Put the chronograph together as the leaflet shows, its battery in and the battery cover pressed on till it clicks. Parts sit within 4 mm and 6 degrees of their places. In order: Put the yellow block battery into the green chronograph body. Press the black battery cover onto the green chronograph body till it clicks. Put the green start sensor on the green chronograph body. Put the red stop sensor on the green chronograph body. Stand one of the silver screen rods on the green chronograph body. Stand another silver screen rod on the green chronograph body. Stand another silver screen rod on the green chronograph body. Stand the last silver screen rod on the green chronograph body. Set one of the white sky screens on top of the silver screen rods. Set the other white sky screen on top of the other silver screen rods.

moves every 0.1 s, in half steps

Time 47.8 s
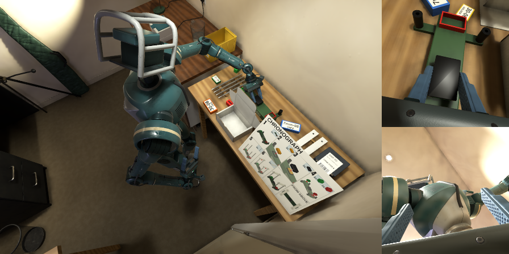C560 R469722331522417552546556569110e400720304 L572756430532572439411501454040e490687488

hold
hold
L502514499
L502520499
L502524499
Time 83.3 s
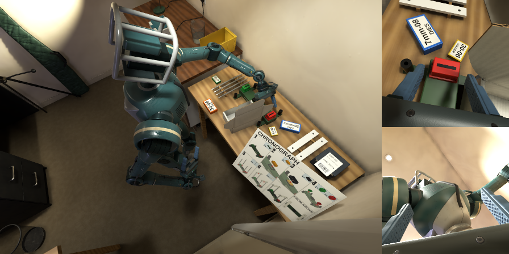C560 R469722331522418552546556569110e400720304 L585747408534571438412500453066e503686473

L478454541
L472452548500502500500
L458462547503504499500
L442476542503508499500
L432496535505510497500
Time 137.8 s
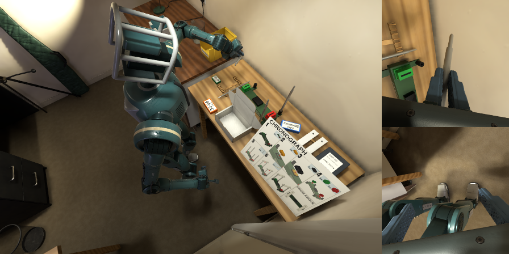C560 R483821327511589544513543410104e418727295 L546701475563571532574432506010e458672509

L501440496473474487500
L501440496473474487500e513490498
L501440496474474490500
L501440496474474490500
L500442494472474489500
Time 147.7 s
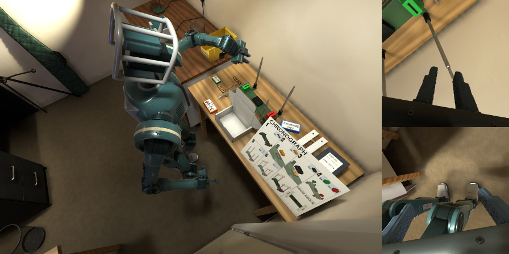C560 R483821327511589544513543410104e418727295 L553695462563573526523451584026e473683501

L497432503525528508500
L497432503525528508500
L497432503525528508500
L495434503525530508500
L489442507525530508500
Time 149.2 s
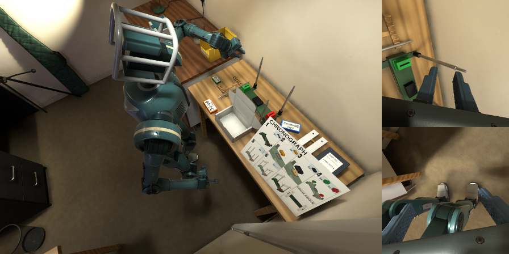C560 R483821327511589544513543410104e418727295 L544693469567569528571430501026e459670509

L497568501527526509500
L497568503527526509500
L497568503527526509500
L497568503527526507500
L497566501527526507500
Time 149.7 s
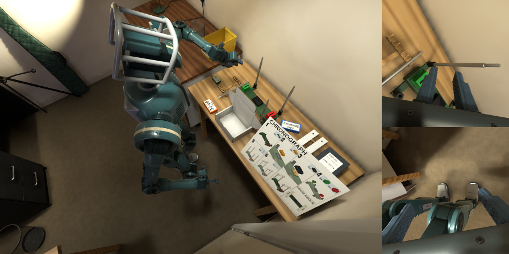C560 R483821327511589544513543410104e418727295 L543713470569567528572441464026e455671510

L497566501527526509500
L497568501527524509500
L497568501527526509500
L497568501527526509500
L499566504527526509500
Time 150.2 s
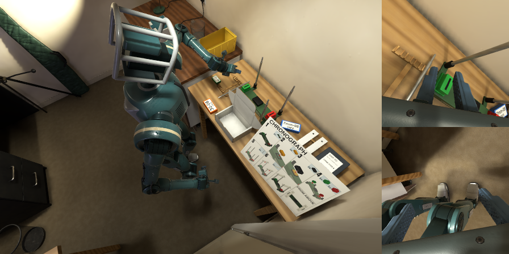C560 R483821327511589544513543410104e418727295 L543731470571565528564459435026e455676509

L497566501527526509500
L497566501527526507500
L497566503527524507500
L497558503523522507500
L497544501517516505500e508510494
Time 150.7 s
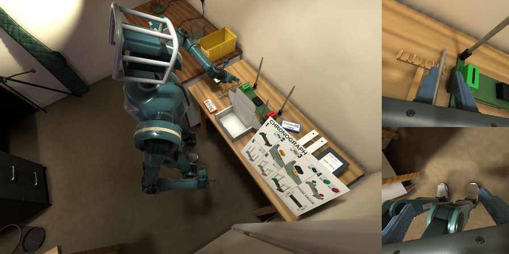C560 R483821327511589544513543410104e418727295 L542747471572564527549480415026e456682507

L498524499510510503500
hold
hold
hold
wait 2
L511520504500500500496
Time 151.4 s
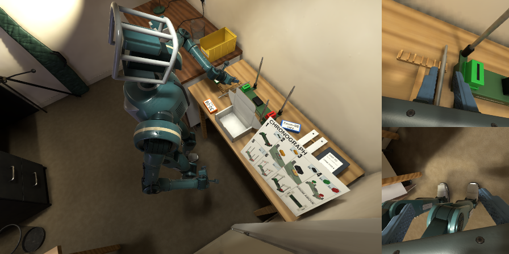C560 R483821327511589544513543410104e418727295 L542749471573563527547482413026e457682507

L523540505
L530558503
L530560503
L521554500
L513542498
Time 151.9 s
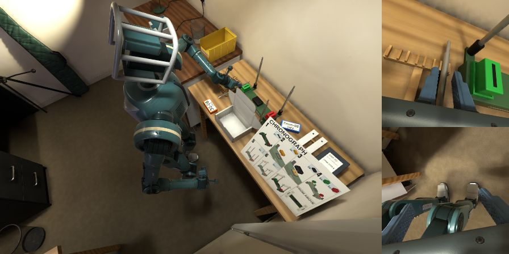C560 R483821327511589544513543410104e418727295 L549762472573563527547483413022e461691502

L505530497
L503518497
L501508498
hold
hold
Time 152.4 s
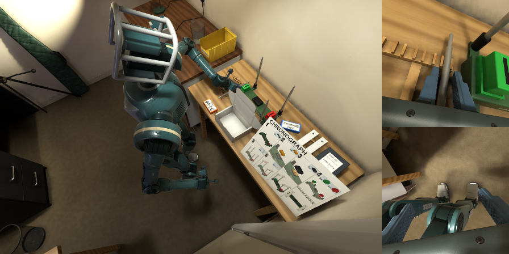C560 R483821327511589544513543410104e418727295 L549767471573563527547483413022e462694501

hold
L499500502500498500478
hold
L500500500
hold
hold
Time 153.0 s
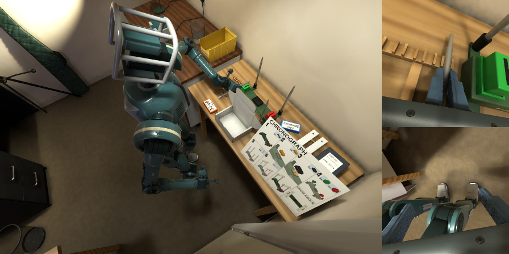C560 R483821327511589544513543410104e418727295 L549767471572563527548483414008e462694500

hold
hold
hold
hold
hold
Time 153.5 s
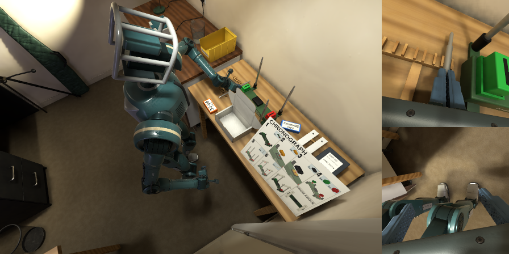C560 R483821327511589544513543410104e418727295 L549767471572563527547483414001e462694500

L500500500500500500521
hold
hold
hold
hold
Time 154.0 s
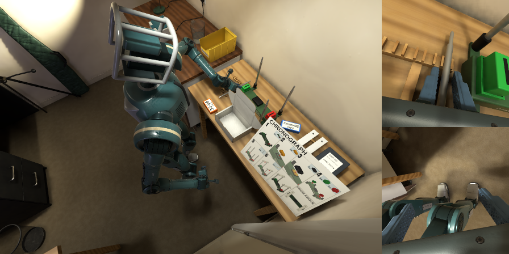C560 R483821327511589544513543410104e418727295 L549767471572563527547483414022e462694500

hold
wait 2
L499480502
L496458505
L494446506
L490448505
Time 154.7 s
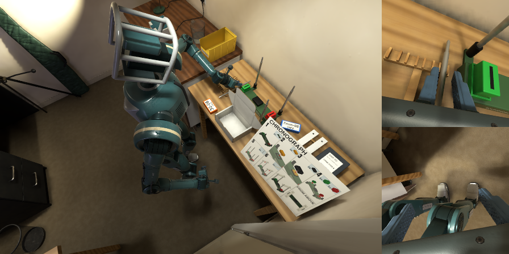C560 R483821327511589544513543410104e418727295 L548758472572563527548483414022e461690503

L475446498500502500500
L461448490
L469466492
L489488496
L500500500
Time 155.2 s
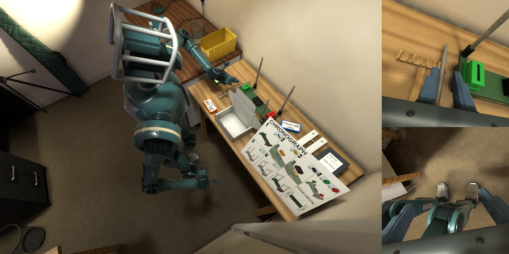C560 R483821327511589544513543410104e418727295 L543750471573563526547482413022e457683507

hold
L502504501
L511520504
L522540505
L528554505
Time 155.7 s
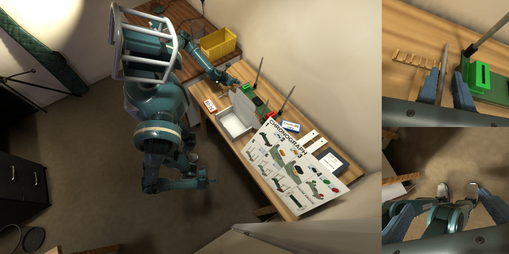C560 R483821327511589544513543410104e418727295 L546755472573563526547482413022e458686505

L528558505
L520552502500498500500
L513542500
L505530497
L503520497
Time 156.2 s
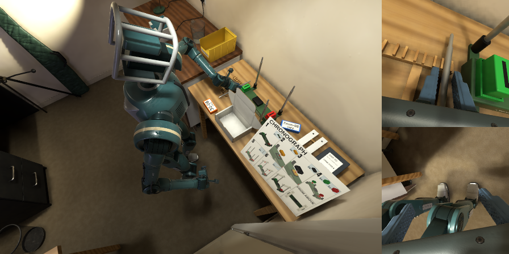C560 R483821327511589544513543410104e418727295 L550766472573563527547483414022e461694501

hold
hold
hold
L499500502500500500478
hold
hold
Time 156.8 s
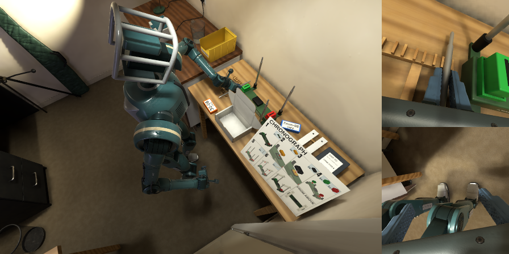C560 R483821327511589544513543410104e418727295 L550767472573563527547482414011e462694500

hold
hold
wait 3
L497484501
L496466505
L495448509496498501500
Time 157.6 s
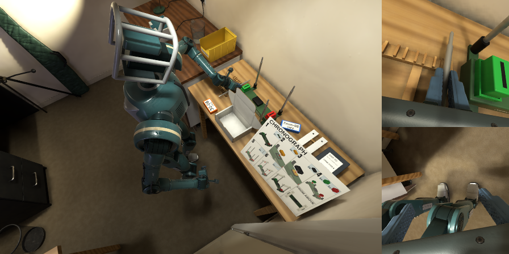C560 R483821327511589544513543410104e418727295 L549764472572563527547482414010e461692502

L492442512491492501500
L489452513483484501500
L486472512476478503500
L487484508472476503500
L486486506472476503500
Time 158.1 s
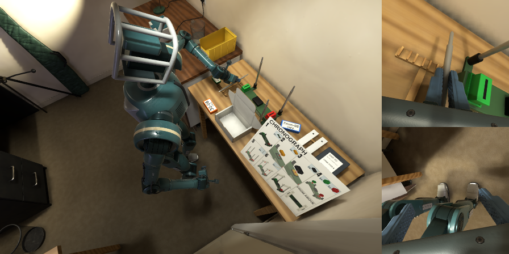C560 R483821327511589544513543410104e418727295 L546754475567569526560470426010e458685506

L485488501470476503500
L484490499469476505500
L483490495469478505500
L483490495469478505500
L480490489469480505500
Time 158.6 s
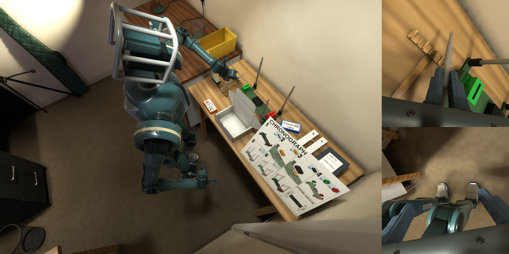C560 R483821327511589544513543410104e418727295 L542751475560578519575455451010e455680508

L481490488469480505500
L481490486467480504500
L480490485467480504500
L478490484467480504500
L480490485467480504500
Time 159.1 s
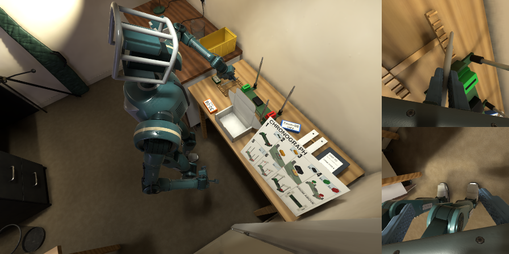C560 R483821327511589544513543410104e418727295 L537749472554584508582448477010e451674510

L480490485467480506500
L477488486468480507500
L476486488469480505500
L478486491469480505500
L479484493468480507500
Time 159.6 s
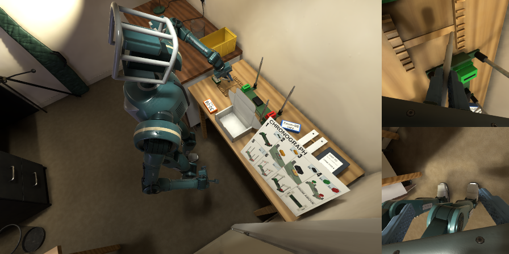C560 R483821327511589544513543410104e418727295 L531745468550586491586451511010e447667512

L478484495468478507500
L475482498468478507500
L477480501470478507500
L479478502471476505500
L480476502471476505500
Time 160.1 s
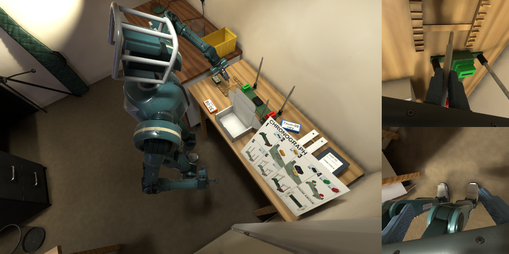C560 R483821327511589544513543410104e418727295 L525740468549584478583463541010e441657512

L481474507470476507500
L482470509470476507500e474464496
L482468509472476508500
L485466508472476508500
L487464506472478508500
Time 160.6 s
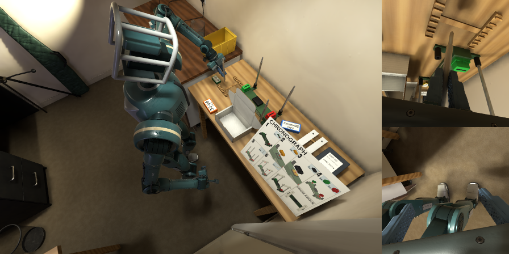C560 R483821327511589544513543410104e418727295 L520732470549581467573482566010e435647511

L491462508472478508500
L492464506475480507500
L494472504479484506500
L497484501
L500494500496496501500
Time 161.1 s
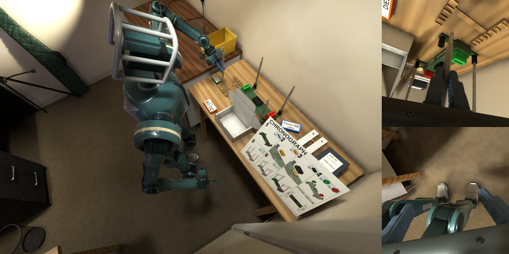C560 R483821327511589544513543410104e418727295 L519724471551576460562499578010e429642509

L500500500
L500500500500500500500
hold
L503502497
L515510486
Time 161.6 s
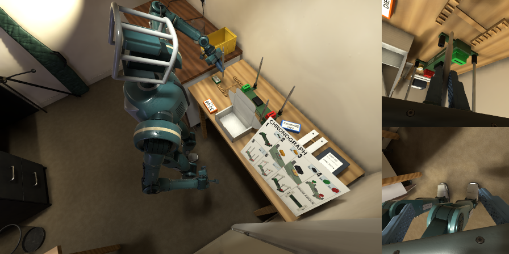C560 R483821327511589544513543410104e418727295 L519724471551576460562500578010e430642510

L531520474
L550532463501500503500
L559538454
L561532446
L556522442
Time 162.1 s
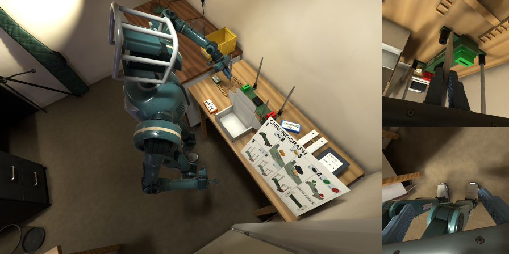C560 R483821327511589544513543410104e418727295 L531732461550577460562500578010e442658512

L551512441
L541506444
L526508464
L509514484
hold
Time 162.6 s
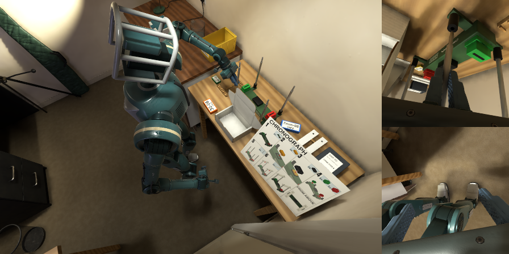C560 R483821327511589544513543410104e418727295 L540735449550577460562500578010e452672510

hold
hold
L499502502500502500500
L499504502
L499506502
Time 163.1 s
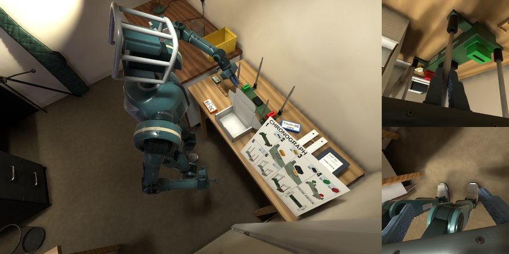C560 R483821327511589544513543410104e418727295 L540736450550577460563500578010e452672510

L500508500
L500510500
L500510500
L500508500
L500508500
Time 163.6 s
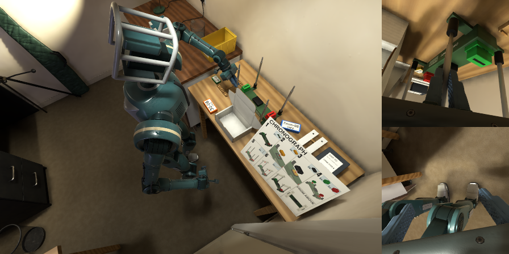C560 R483821327511589544513543410104e418727295 L540739450550577460563500578010e452674510

hold
hold
hold
L500510500
L500522500
L500528500
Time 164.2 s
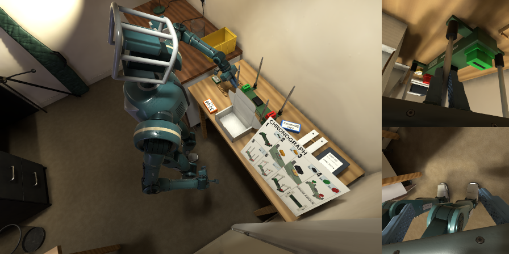C560 R483821327511589544513543410104e418727295 L540741450550577460563500578010e452675510

L500524500
L500520500
L499518502
L500514500
L500510500
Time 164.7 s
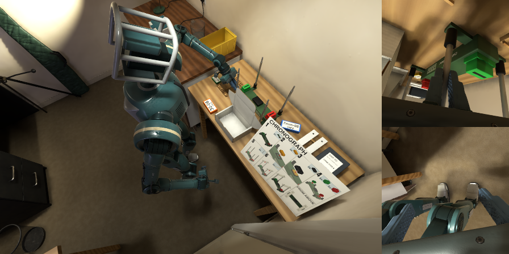C560 R483821327511589544513543410104e418727295 L540746450550576460563500578010e453677509

hold
hold
L499508502500500500516
hold
hold
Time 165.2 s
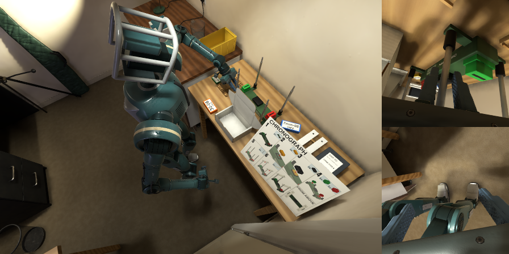C560 R483821327511589544513543410104e418727295 L540747450550576460563500578026e453678509

hold
hold
hold
hold
hold
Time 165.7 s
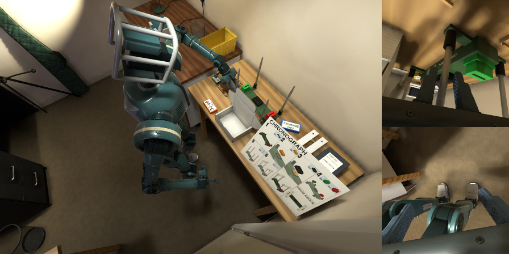C560 R483821327511589544513543410104e418727295 L540747450550576460563499578026e453678509

hold
hold
hold
hold
hold
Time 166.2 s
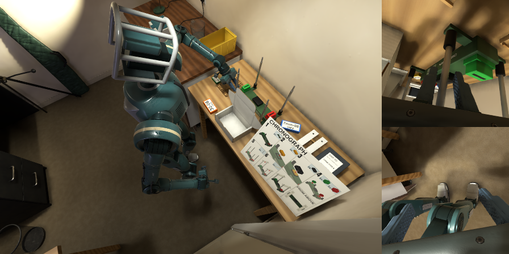C560 R483821327511589544513543410104e418727295 L540747450550576460563499578026e453678509

L489494507
L478488516
L466480527
L458474533
L450468537
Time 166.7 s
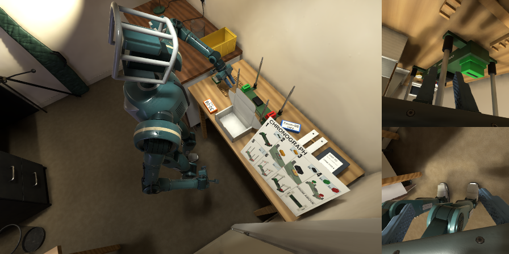C560 R483821327511589544513543410104e418727295 L532742456550576460563499578026e447669511

L450462539
L455462536
L466468529
L481482515
hold
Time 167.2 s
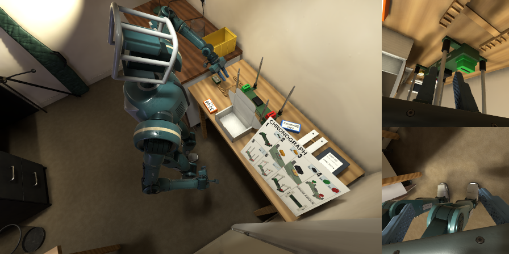C560 R483821327511589544513543410104e418727295 L523735463550576460563499578026e439651512

hold
hold
hold
L501500503504502501500
L503500505509508499500
L504500508515516499500
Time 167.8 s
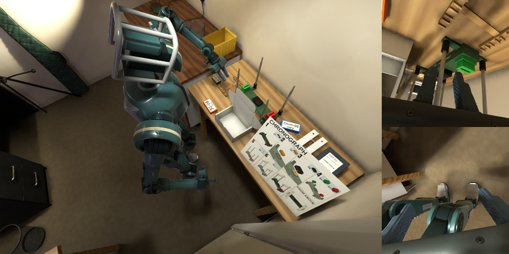C560 R483821327511589544513543410104e418727295 L524735463549578461565497576026e439651512

L507500511521522498500e497518503
L512498516528526498500
L514496523532530498500
L515494532539536498500
L519490540544540499500
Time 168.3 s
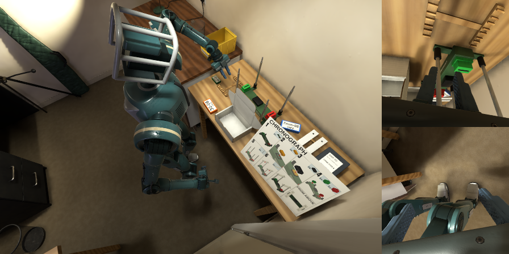C560 R483821327511589544513543410104e418727295 L526734468542586470581479554026e441656512

L523482547550540501500
L527474555552540502500
L529464562556538503500
L529452568557536506500e530520499
L526442571556532509500e534512498
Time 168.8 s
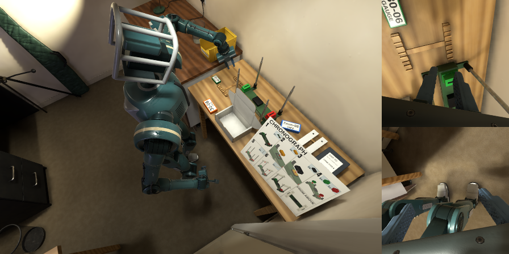C560 R483821327511589544513542410104e418727295 L533726483534594501594466508026e447662512

Re502500501 L525432573557528512500e537494497
L520424569555524513500e539492498
L518406575558522514500e539486498
L513394571556516516500e535486496
R500500500 L505408556544508514500e528488497
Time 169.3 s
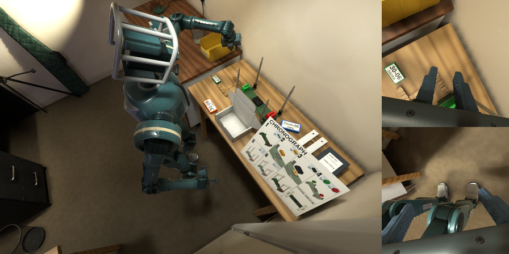C560 R483821327511589544513543410104e418727295 L538708499527590535595480477026e455660511

L499420544536504513500e524490497
Re502502501 L495428536530502512500e520486496
L493440527524500510500e516488495
L494454519517500507500e509490497
L496474511510500503500
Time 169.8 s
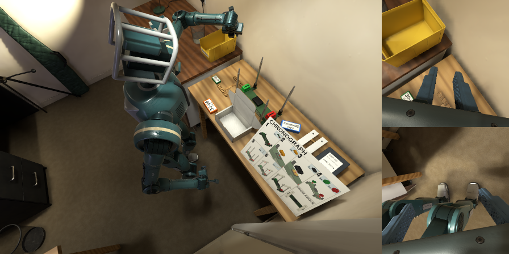C560 R483821327511589544513543410104e418727295 L537688510519579559596499471026e460657510

L498488506504500501500
hold
hold
hold
B500500499
B504498492
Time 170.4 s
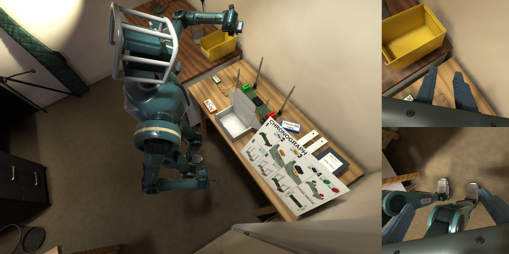C560 R483821327511589544513543410104e418727295 L537687510518578560596500471026e460657510

B510494480
B517490467
B523487455
B529484445
B533481435
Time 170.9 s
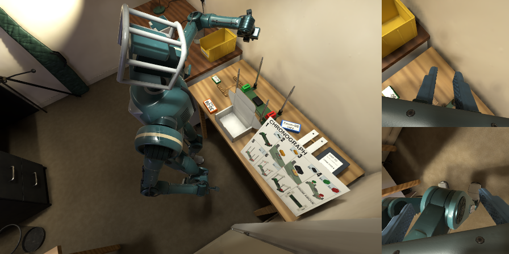C560 R485821316516589542501542409104e417727292 L562687490526578557591500459026e486657500

B536478428
B538477424
B540476421
B540476421
B539476422
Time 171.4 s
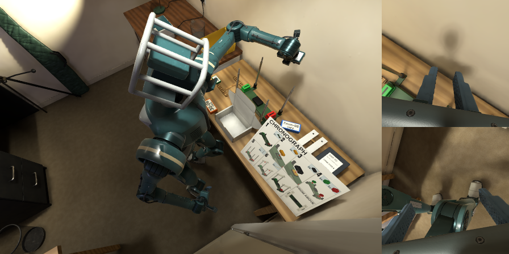C560 R486821290527589536477543413104e414727286 L608687437540578548577500436026e538657467

B537477425
B534479431
B531482440
B526485449
B520489460
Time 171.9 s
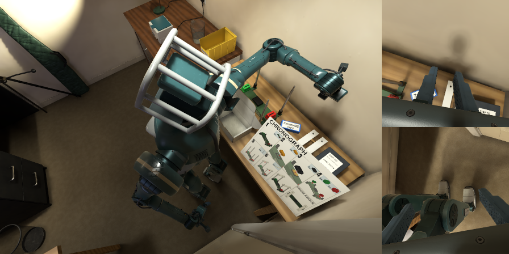C560 R481821268535589529456543421104e409727281 L634687382550578537559500419026e573657428

B514492472
B508496485
hold
hold
hold
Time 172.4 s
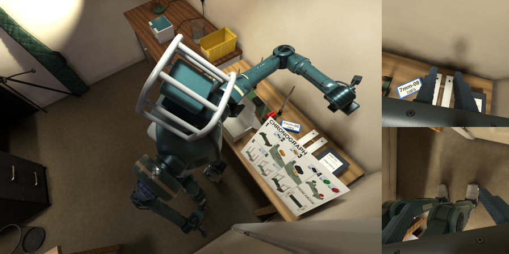C560 R479821264536589527452543423104e408727281 L638687369553578534555500416026e579657418

hold
hold
hold
hold
L503526501500500500524
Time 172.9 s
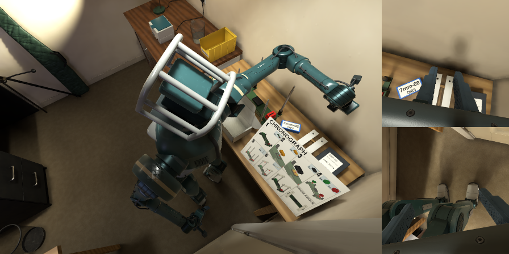C560 R479821264536589527452543423104e408727281 L638687369553578534555500416027e579657418

L504556500
L505584502
L505600502
L505608502
L504608500501500497500
